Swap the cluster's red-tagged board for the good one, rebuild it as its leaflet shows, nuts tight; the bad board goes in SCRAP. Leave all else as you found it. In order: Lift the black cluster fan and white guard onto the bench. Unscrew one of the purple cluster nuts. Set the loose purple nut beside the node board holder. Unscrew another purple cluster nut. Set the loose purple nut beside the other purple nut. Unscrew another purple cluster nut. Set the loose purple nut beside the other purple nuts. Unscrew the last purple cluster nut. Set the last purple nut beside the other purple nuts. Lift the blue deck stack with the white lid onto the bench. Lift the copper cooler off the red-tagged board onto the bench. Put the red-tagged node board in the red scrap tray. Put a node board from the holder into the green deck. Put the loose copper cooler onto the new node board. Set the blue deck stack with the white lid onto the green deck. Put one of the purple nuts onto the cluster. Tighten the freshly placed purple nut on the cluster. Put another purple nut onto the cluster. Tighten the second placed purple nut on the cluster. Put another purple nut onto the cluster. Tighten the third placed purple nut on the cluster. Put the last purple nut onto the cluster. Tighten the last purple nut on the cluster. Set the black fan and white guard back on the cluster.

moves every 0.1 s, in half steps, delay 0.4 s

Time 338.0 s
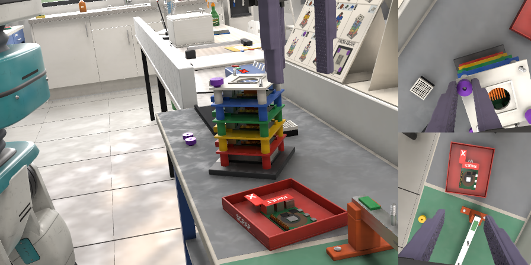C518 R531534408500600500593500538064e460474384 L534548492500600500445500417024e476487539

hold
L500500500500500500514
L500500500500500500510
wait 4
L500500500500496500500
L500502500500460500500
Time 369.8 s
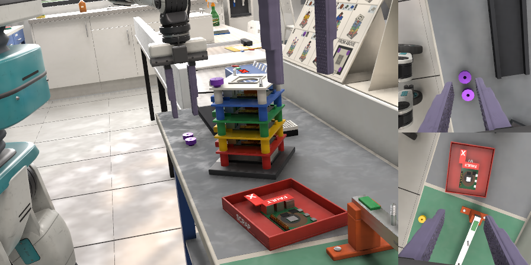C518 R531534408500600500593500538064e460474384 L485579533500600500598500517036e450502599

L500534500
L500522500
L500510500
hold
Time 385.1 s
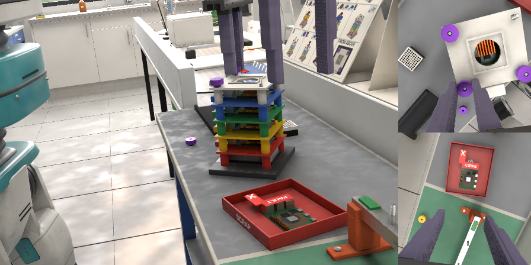C518 R531534408500600500593500538064e460473384 L515548500500600500441500420024e474491562

hold
hold
L500496500
hold
hold
L500496500500500500514
L500496500500500500510
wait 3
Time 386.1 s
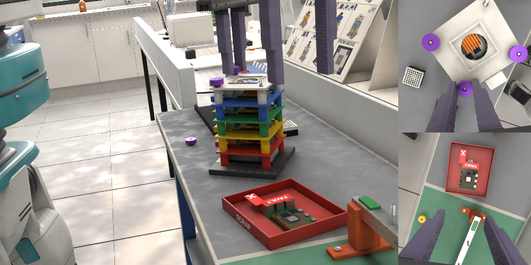C518 R531534408500600500593500538064e460473384 L515548500500600500423500436024e474491562

hold
Re501500502 L500502500500482500500e500494500
L500500500500436500500
L500498500500398500500
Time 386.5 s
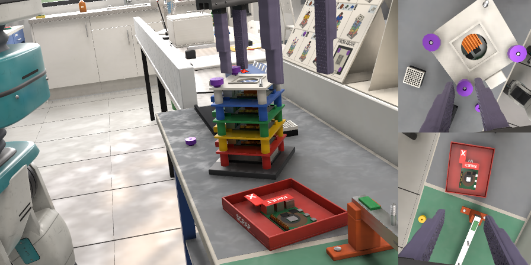C518 R531534408500600500593500538064e460473384 L515548500500600500423500436034e474491562

L500500500500384500500
L500502500500384500500e501500502
L500500500500384500500
L500498500500382500500
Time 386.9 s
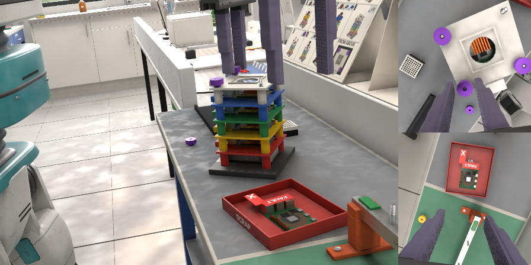C518 R531534408500600500593500538064e460473384 L515548500500600500447500415034e474491562

L500500500500382500500e501500502
L500500500500384500500
L500500500500384500500
L500500500500382500500e501500502
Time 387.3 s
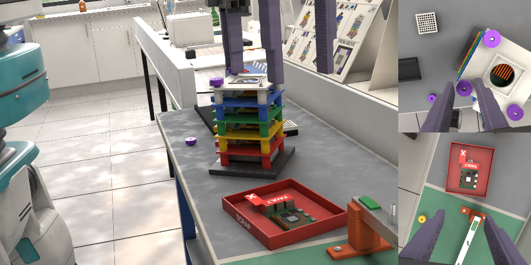C518 R531534408500600500593500538064e460473384 L515548500500600500531500405034e474491562

L500500500500382500500
L500500500500384500500
L500500500500384500500e502498499
L500500500500382500500
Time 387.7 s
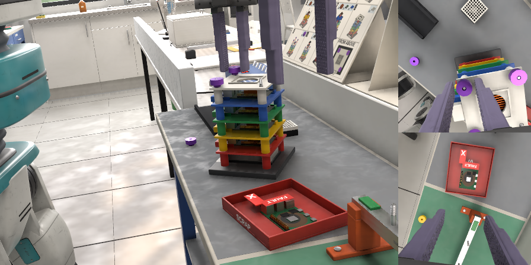C518 R531534408500600500593500538064e460473384 L515548500500600500593500464034e474492562

L500498500500382500500
L500500500498384501500
L500500500498384501500e500498503
L498500501500382500500
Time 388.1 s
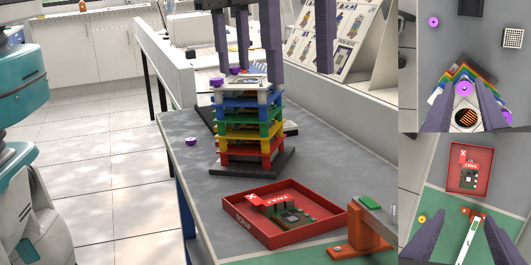C518 R531534408500600500593500538064e460473384 L515548500500600500587500549034e474492562

L500500500500382500500
L500500500500384500500
L500500500500384500500e500500500
L499500498500384500500
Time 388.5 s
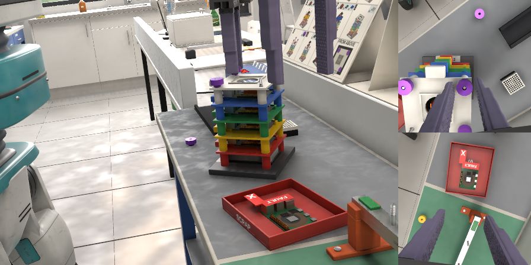C518 R531534408500600500593500538064e460473384 L515548500500600500517500599034e474492562

L500500500500382500500
L500500500498400501500
L500500500498446501500
hold
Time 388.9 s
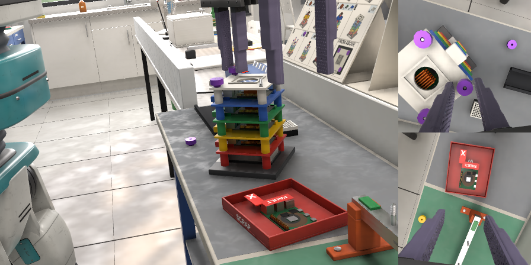C518 R531534408500600500593500538064e460473384 L515548500500600500435500576034e474492562

hold
hold
hold
hold
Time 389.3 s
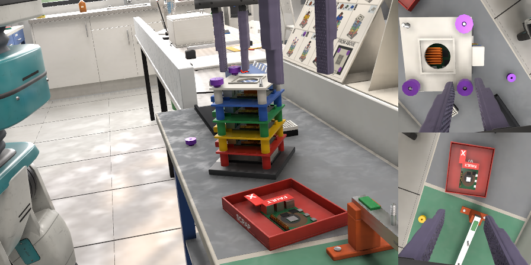C518 R531534408500600500593500538064e460473384 L515548500499600500404500528034e474493562

L500502500
hold
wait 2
L500500500500500500487
hold
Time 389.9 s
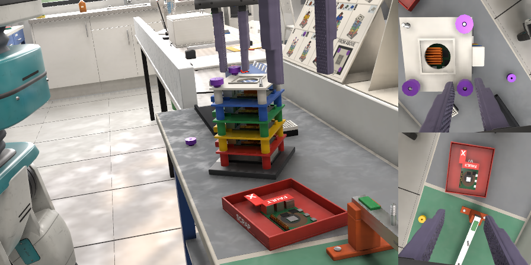C518 R531534408500600500593500538064e460473384 L515548500500600500404500528034e474494562

hold
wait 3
L500500500502518499500e498494504
L500500500500564500500
L500500500500600500500
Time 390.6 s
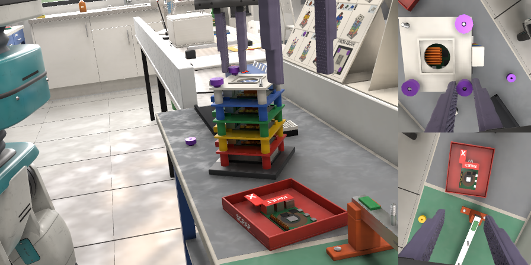C518 R531534408500600500593500538064e460473384 L515548500499600500404499528025e474494562

L500500500500614500500e498496504
L500500500500618500500
L500500500500618500500
L502500499500616500500
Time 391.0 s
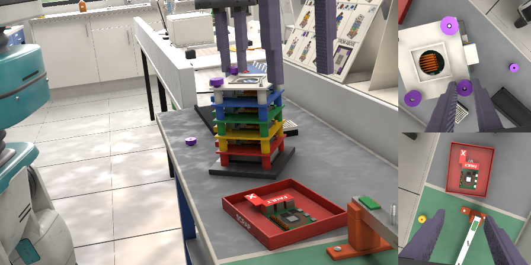C518 R531534408500600500593500538064e460473384 L515548500500600500418500557025e474493562

L502500499500616500500e500492503
L500500500500616500500
L500500500500618500500
L500500500500618500500
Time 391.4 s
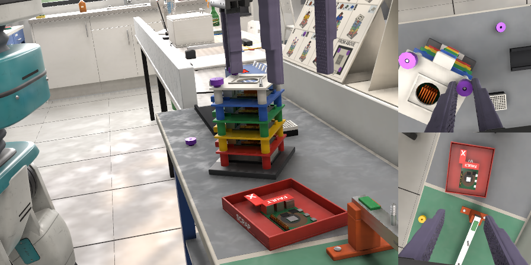C518 R531534408500600500593500538064e460473384 L515548500500600500491500600025e474493562

L502500499500616500500e500496500
L502500499500616500500
L502500499500618500500
L500500500500618500500
